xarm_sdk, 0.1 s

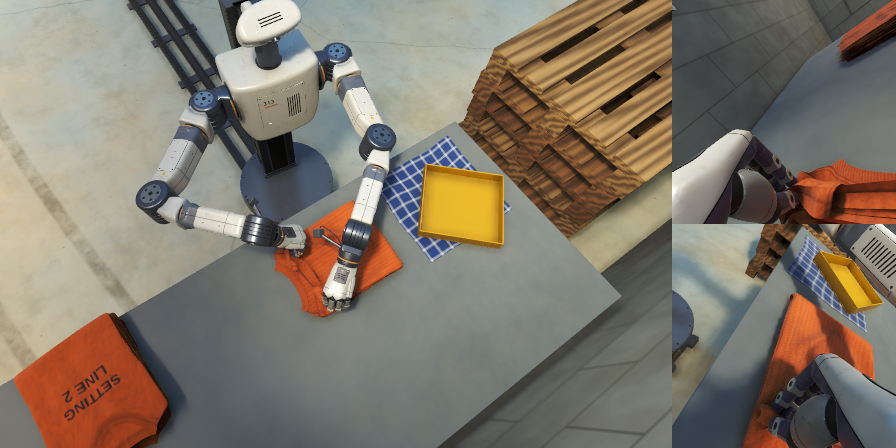R 545 -178 851, -1 -17 -98, 5 98 -17, 2, tips 15 33 125, 21 51 126, 3 49 126, -13 48 122, -27 49 109. L 757 -148 854, 25 -28 -93, -63 68 -37, 1, tips 15 -35 126, 22 -51 126, 3 -52 126, -12 -47 121, -28 -48 110. Base. Camera 991 -267 2006, -35 20 -91, 45 89 2
right.set_servo_cartesian([544.6, -177.7, 851.5, -170.0, 0.0, 177.3])
right.set_gripper_position(16)
right.move_thumb(14.7, 33.3, 125.0)
right.move_index(20.7, 50.7, 125.7)
right.move_middle(2.5, 49.4, 126.2)
right.move_ring(-12.9, 47.5, 122.2)
right.move_little(-27.3, 48.8, 109.5)
left.set_servo_cartesian([757.2, -147.9, 854.1, -158.2, -0.4, -137.3])
left.set_gripper_position(9)
left.move_thumb(14.5, -35.5, 125.6)
left.move_index(21.7, -51.2, 125.9)
left.move_middle(3.4, -51.9, 126.3)
left.move_ring(-12.4, -46.9, 121.4)
left.move_little(-27.9, -48.5, 109.5)
base.move(0.0, 0.0, 0.0)

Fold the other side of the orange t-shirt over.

right.set_servo_cartesian([544.7, -179.1, 849.4, -169.9, 0.1, 177.3])
right.set_gripper_position(0)
right.move_thumb(17.2, 54.5, 117.8)
right.move_index(20.0, 39.4, 121.3)
right.move_middle(4.1, 42.0, 122.4)
right.move_ring(-12.8, 48.0, 121.9)
right.move_little(-27.1, 49.1, 109.4)
left.set_servo_cartesian([757.5, -148.8, 852.3, -158.1, -0.4, -137.5])
left.set_gripper_position(0)
left.move_thumb(17.1, -57.6, 117.7)
left.move_index(19.8, -38.2, 121.0)
left.move_middle(4.3, -44.6, 122.5)
left.move_ring(-12.4, -47.7, 121.6)
left.move_little(-27.8, -49.3, 109.5)
